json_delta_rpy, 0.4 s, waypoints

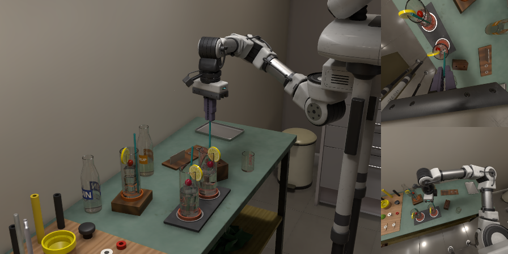R 549 244 1134, -1 2 -100, 97 -25 -1, 6. Base. Camera -78 1536 1701, 44 -81 -39, -88 -47 -1

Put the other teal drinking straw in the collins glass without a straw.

{"arm": {"position": {"x": -0.2, "y": -0.1, "z": -40.4}, "rotation": {"roll": 0.3, "pitch": -0.1, "yaw": 0.1}, "grip": 0.07}, "base": {"forward": -0.4, "left": -0.3, "turn_left": 0.0}}
